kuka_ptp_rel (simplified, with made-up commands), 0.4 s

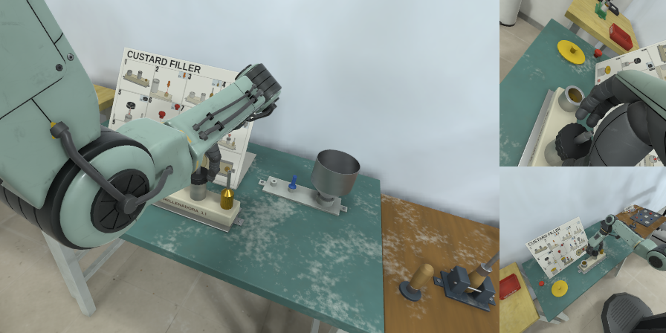R joints 7 11 84 37 -91 -85, 541 63 129, 1 -1 -100, 19 98 0, 59, tips 19 17 148, 31 95 150, 8 95 149, -13 48 80. Torso joints 826. Camera 56 -210 545, 78 23 -58, 36 -93 11

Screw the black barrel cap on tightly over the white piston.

PTP_REL {A1 -3.63, A2 11.46, A3 -17.28, A4 -4.61, A5 -14.99, A6 -31.97}
GRIP(54.9)
SET_thumb({thumb_x 0.1, thumb_y 3.7, thumb_z -0.3})
SET_index({index_x 0.0, index_y -3.7, index_z 0.0})
SET_middle({middle_x 0.1, middle_y -2.4, middle_z -0.1})
